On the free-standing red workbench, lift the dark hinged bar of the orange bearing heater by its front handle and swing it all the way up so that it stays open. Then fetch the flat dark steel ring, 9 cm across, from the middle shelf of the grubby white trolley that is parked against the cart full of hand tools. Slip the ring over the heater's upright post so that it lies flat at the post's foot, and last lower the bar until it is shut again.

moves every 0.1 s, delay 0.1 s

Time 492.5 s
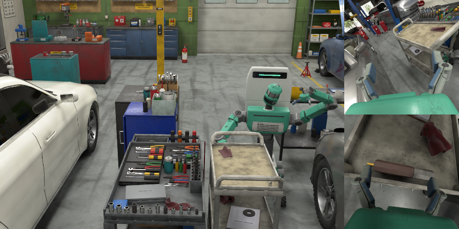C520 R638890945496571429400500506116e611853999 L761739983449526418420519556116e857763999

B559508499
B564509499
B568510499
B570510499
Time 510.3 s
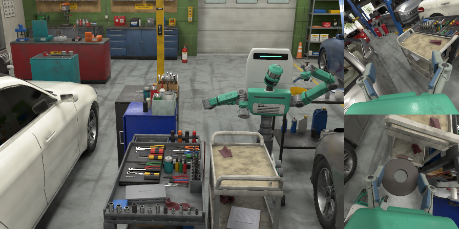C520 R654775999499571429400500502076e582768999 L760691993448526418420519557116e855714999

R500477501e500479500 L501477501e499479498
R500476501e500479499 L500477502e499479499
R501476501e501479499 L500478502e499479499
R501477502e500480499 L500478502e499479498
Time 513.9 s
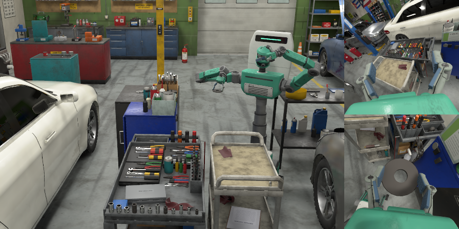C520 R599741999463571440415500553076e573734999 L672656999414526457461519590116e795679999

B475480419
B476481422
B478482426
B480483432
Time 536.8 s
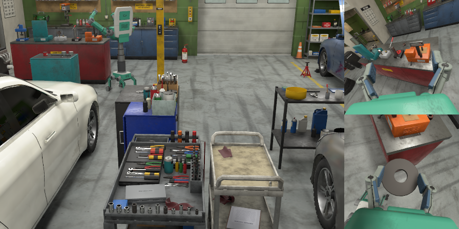C520 R201741999441571539555500583076e296734999 L114656999459526588591519536116e128679999

B504497501
B505494503
B509487506
B515478510
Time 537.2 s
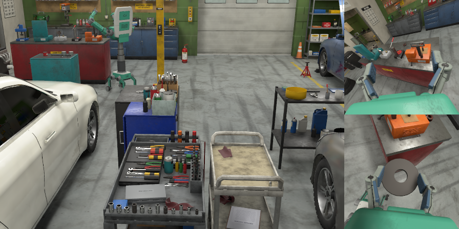C520 R199740999441571539555500584076e295734999 L113656999459526587591519538116e128679999

B521470514
B527463517
B532457519
B535452521
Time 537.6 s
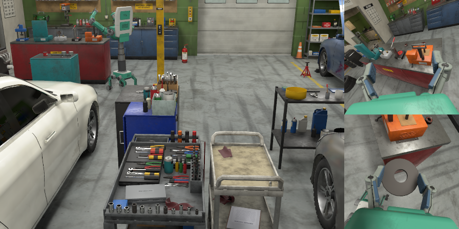C520 R195741999439571536551500586076e291734999 L112656999455526585589519542116e134678999

B538449524
B541447525
B543445526
B543443526
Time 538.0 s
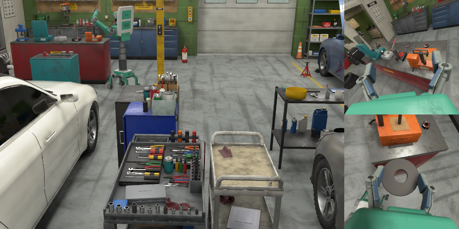C520 R187741999437571531544500590076e279734999 L110656999449526582586519548116e140679999

B543443526
B542445525
B540447524
B536451522
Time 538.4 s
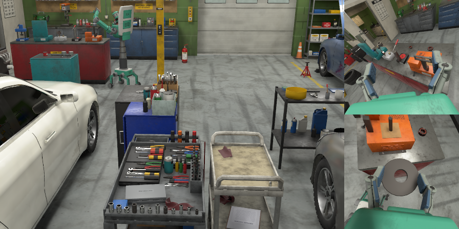C520 R177741999435571526538500593076e266734999 L106656999443526578582519554116e144679999

B533455520
B529461518
B524468515
B518476512
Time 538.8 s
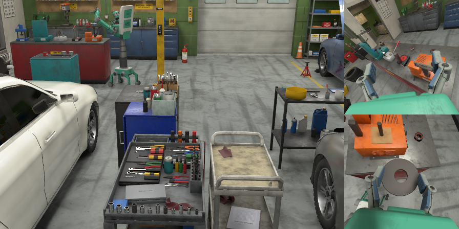C520 R169741999433571523533501594076e255734999 L103656999439526574579519558116e147679999

B513483508
B507490504
hold
hold
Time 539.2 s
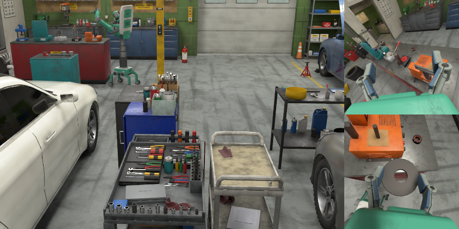C520 R166741999433571522531500595076e251733999 L101656999438526574578519560116e147680999

hold
hold
hold
hold
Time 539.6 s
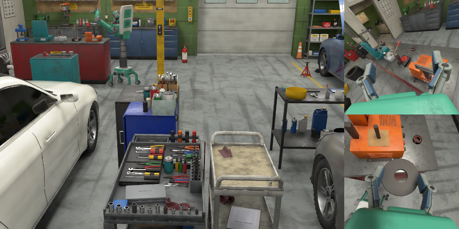C520 R166741999433571522531500595076e252734999 L101656999438526574578519560116e147679999

hold
hold
hold
hold
R493500497
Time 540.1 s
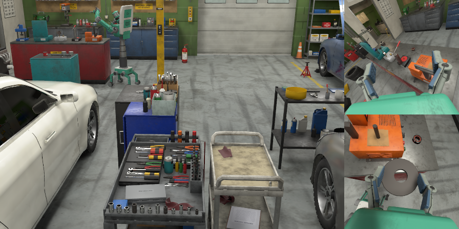C520 R166741999433571522531500595076e252734999 L101656999438526574578519560116e148679999

R483502494
R471504489500501500500
R462506486
R454507484
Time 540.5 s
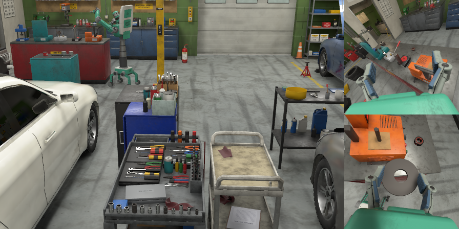C520 R157743999433571522532500595076e245734999 L101656999437526574578519560116e148679999

R451508483500501501500e456506480
R450508483500502501500e456507476
R450509483
R450508483501501501500
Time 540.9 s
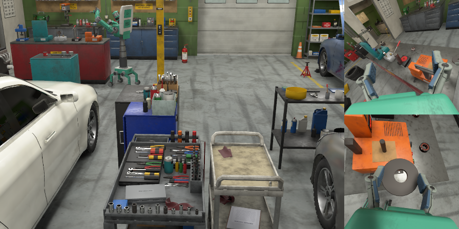C520 R133748999434571524534500594076e223736999 L101656999438526574578519560116e148679999

R450508483501501501500
R450507483500501501500
R452507484500501501500
R459508487
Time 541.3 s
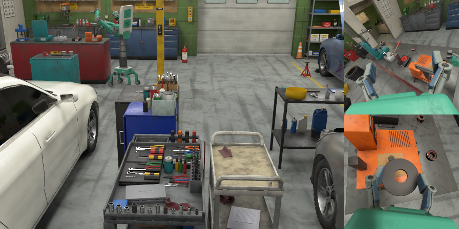C520 R111752999435572525536500593076e209736999 L101656999438526574578519560116e148679999

R466509491500501501500e478506475
R475510497e486510482 L503498501
R482511501e491508488
R488509503e494506492
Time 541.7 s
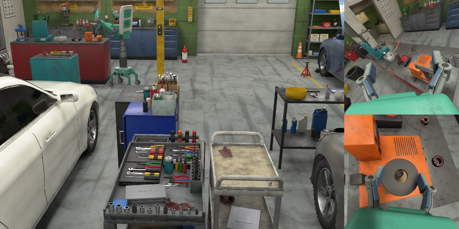C520 R099757999435571526537500593076e202738999 L101656999438526574578519560116e148679999

R493511503e497508495
R497505502
R500499502500500501500
hold
